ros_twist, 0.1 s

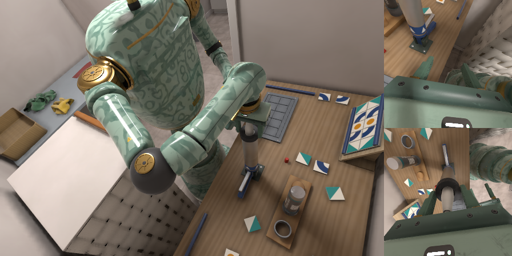R 413 -112 324, 1 0 -100, -100 1 -1, 58. L 273 2 140, 13 -75 -65, -99 -17 0, 68. Base. Camera 546 -448 843, -48 43 -77, 85 46 -27

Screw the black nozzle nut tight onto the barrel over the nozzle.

right_twist: {linear: {x: 0.003, y: 0.001, z: -0.004}, angular: {x: 0.00, y: -0.01, z: -1.75}}
right_gripper: {position: 0.047}
left_twist: {linear: {x: 0.000, y: 0.000, z: 0.000}, angular: {x: 0.00, y: 0.00, z: 0.00}}
left_gripper: {position: 0.068}
cmd_vel: {linear: {x: 0.000, y: 0.000}, angular: {z: 0.00}}
